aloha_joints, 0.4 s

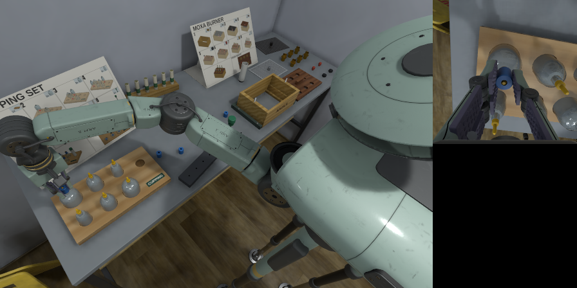R joints -16 104 -90 62 -78 96 -113, 663 470 927, 0 0 -100, 18 -98 0, 19. Torso joints 618. Base. Camera 164 408 1610, 39 -48 -79, -68 -73 11
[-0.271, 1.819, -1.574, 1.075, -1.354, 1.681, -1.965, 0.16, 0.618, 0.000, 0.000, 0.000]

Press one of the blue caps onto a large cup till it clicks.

[-0.266, 1.808, -1.580, 1.088, -1.360, 1.668, -1.959, 0.08, 0.618, 0.000, 0.000, 0.000]
